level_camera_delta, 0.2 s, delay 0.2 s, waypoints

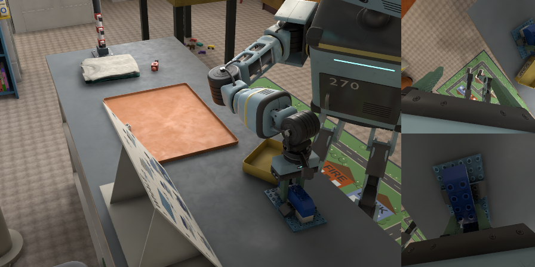R 238 751 856, 1 100 -1, -94 0 -34, 31. L 542 545 837, 0 100 0, -89 0 46, 110. Base. Camera 780, 0 55 84, 100 0 0

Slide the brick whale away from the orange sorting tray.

R513500493500501500469 L500500500 B500500500
